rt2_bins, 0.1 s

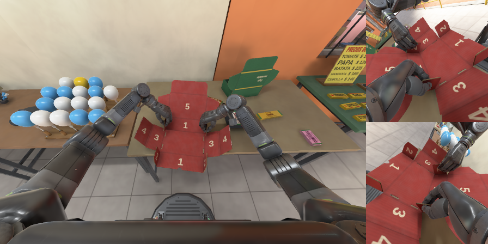R 470 -129 72, -8 1 -100, 15 99 0, 0, tips 15 39 124, 20 51 124, 4 52 125, -13 53 122, -28 53 109. L 514 106 72, -7 1 -100, 17 99 0, 0, tips 15 -42 124, 19 -54 125, 4 -53 125, -13 -53 122, -29 -51 109. Base. Head 0 50. Camera 78 0 632, 63 0 -78, 0 -100 0

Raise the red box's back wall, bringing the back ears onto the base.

0 125 129 126 126 117 131 255 128 128 128 128 128 128 128 128 128 128 128 128 128 128 128 126 128 127 127 118 131 255 128 128 128 128 128 128 128 128 128 128 128 128 128 128 128 128 128 128 128 128
